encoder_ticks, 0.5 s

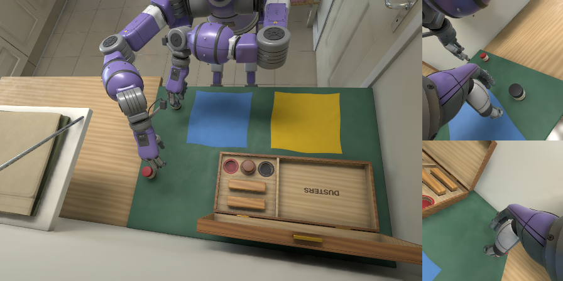R joints 132 37 -81 75 -107 70 -150, 702 -170 131, 0 0 -100, 98 18 0, 45, tips 15 17 124, 23 77 125, 6 77 126, -10 40 66. L joints 139 4 -88 109 66 -86 87, 444 -152 107, -1 0 -100, -94 35 1, 58, tips 15 -10 124, 24 -83 126, 6 -84 125, -10 -40 66. Torso joints 247. Base. Camera 890 152 838, -33 -20 -92, -11 98 -17
3549,2464,1131,2899,828,2847,337,45,15,17,124,23,77,125,6,77,126,-10,40,66,3632,2088,1050,3291,2797,1064,3037,58,15,-10,124,24,-83,126,6,-84,125,-10,-40,66,247,0,0,2048

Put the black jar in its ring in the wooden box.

3554,2464,1133,2901,828,2852,339,45,15,17,124,23,77,125,6,77,125,-10,40,66,3613,1994,1017,3207,2761,1103,3036,58,15,-10,124,24,-83,125,6,-84,125,-10,-40,66,244,0,0,2048
